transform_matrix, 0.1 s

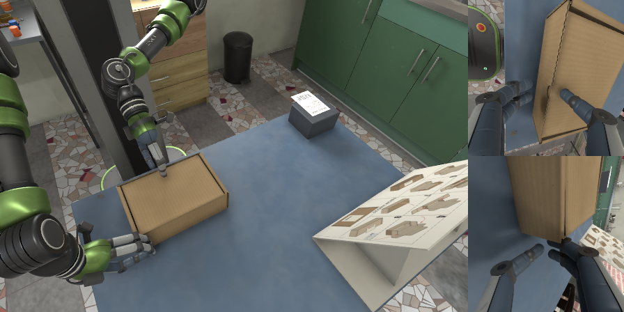R 575 -118 47, 3 79 -61, -2 61 79, 4, tips 0 -11 145, 12 10 146, -12 10 146. L 389 -10 76, 36 2 -93, 93 6 36, 43, tips 0 31 145, 12 -29 146, -12 -29 147. Base. Camera 852 -83 640, -53 36 -77, 53 85 3
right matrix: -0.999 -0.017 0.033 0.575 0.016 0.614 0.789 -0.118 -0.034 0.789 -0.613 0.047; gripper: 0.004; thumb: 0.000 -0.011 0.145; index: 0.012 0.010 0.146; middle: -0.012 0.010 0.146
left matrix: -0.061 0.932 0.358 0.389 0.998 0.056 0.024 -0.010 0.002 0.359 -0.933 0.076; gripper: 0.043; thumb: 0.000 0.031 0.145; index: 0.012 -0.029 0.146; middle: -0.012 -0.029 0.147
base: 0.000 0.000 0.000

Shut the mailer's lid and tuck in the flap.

right matrix: -0.999 -0.017 0.033 0.575 0.016 0.613 0.790 -0.119 -0.033 0.790 -0.613 0.046; gripper: 0.005; thumb: 0.000 -0.012 0.145; index: 0.012 0.011 0.147
left matrix: -0.060 0.936 0.347 0.389 0.998 0.055 0.024 -0.009 0.004 0.348 -0.938 0.072; gripper: 0.028; thumb: 0.000 0.026 0.145; index: 0.012 -0.030 0.146; middle: -0.012 -0.029 0.146
